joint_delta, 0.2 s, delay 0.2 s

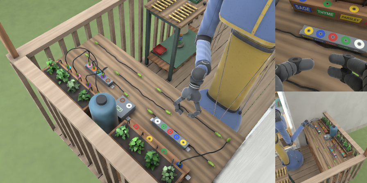R joints 1 4 -30 116 18 -85 90, 665 25 939, 46 18 -87, 25 -97 -7, 27, tips 0 -26 159, 15 24 160, -15 24 160. Torso joints 943. Base. Camera 1377 342 2195, -41 -41 -81, -70 71 0

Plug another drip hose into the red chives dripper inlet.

R520506527495565411654499t500500500i500500500m500500500 B500500500
